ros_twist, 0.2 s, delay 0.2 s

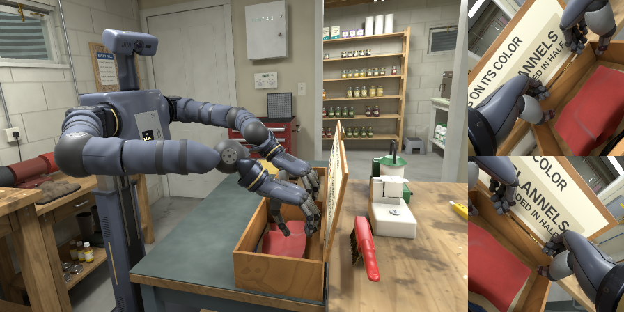R 725 -262 108, 19 2 -98, 93 31 18, 30, tips 15 25 125, 21 69 126, 4 70 125, -12 70 122, -28 72 109. L 699 -104 108, 18 2 -98, -96 22 -17, 30, tips 15 -25 125, 21 -69 126, 4 -69 126, -13 -70 122, -28 -72 110. Base. Camera 865 -845 432, -42 87 -25, 91 42 -7

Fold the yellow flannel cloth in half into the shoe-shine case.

right_twist: {linear: {x: -0.109, y: 0.008, z: 0.048}, angular: {x: -0.02, y: 0.07, z: 0.00}}
right_gripper: {position: 0.068}
right_thumb: {thumb_x: 0.000, thumb_y: 0.000, thumb_z: 0.000}
right_index: {index_x: 0.000, index_y: 0.000, index_z: 0.000}
right_middle: {middle_x: 0.000, middle_y: 0.009, middle_z: -0.002}
right_ring: {ring_x: 0.000, ring_y: 0.013, ring_z: -0.002}
right_little: {little_x: 0.000, little_y: 0.000, little_z: 0.000}
left_twist: {linear: {x: -0.103, y: 0.010, z: 0.051}, angular: {x: -0.01, y: 0.02, z: 0.00}}
left_gripper: {position: 0.069}
left_thumb: {thumb_x: 0.000, thumb_y: 0.000, thumb_z: 0.000}
left_index: {index_x: 0.000, index_y: 0.000, index_z: 0.000}
left_middle: {middle_x: 0.000, middle_y: -0.013, middle_z: 0.000}
left_ring: {ring_x: 0.000, ring_y: -0.005, ring_z: 0.000}
left_little: {little_x: 0.003, little_y: -0.008, little_z: -0.002}
cmd_vel: {linear: {x: 0.000, y: 0.000}, angular: {z: 0.00}}
